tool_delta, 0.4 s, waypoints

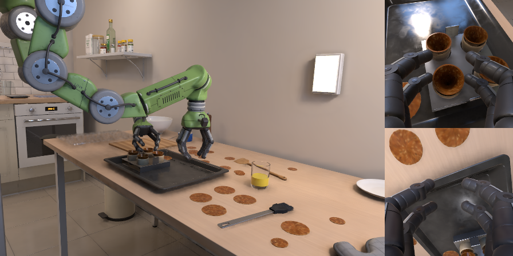R 15 252 964, -1 100 1, -93 0 -36, 36, tips 19 -26 147, 18 25 147, -18 26 147, -18 -26 147. L -183 297 1247, 36 57 -74, -90 0 -44, 43, tips 18 30 147, 18 -30 147, -18 -31 146, -18 31 146. Base. Camera 372, 1 17 99, 100 -3 0

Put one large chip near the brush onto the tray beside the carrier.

R501498500499501500501t500500500i500500500m500500500r500501499 L502500499500500500508t500504500i500495500m500497500r500503500 B500500500
